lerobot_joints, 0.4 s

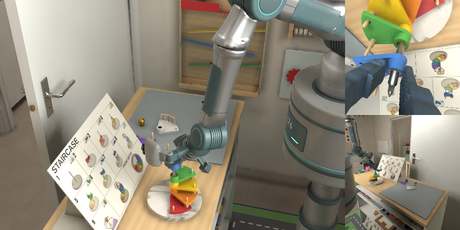R joints -20 58 111 92 -39 -16, 565 27 172, 34 -55 -77, 87 50 2, 25. Torso joints 391. Base. Camera 711 1055 1044, -12 -82 -56, -99 15 -1
{"j1.pos": -19.9, "j2.pos": 57.7, "j3.pos": 110.9, "j4.pos": 92.1, "j5.pos": -39.1, "j6.pos": -15.6, "grip.pos": 28, "t1.pos": 390.8, "forward.pos": 0.0, "left.pos": 0.0, "turn_left.pos": 0.0}

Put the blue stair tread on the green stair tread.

{"j1.pos": -20.5, "j2.pos": 60.0, "j3.pos": 109.3, "j4.pos": 92.2, "j5.pos": -40.5, "j6.pos": -15.4, "grip.pos": 0, "t1.pos": 390.8, "forward.pos": 0.1, "left.pos": -0.2, "turn_left.pos": 0.0}
